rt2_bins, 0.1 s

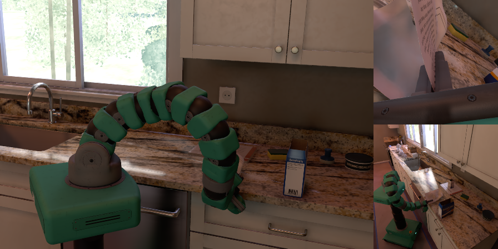R 559 12 35, 71 70 -6, 50 -44 75, 2. Camera -260 -1191 619, 44 86 -26, 89 -45 3

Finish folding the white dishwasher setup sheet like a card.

0 128 128 128 128 128 128 172
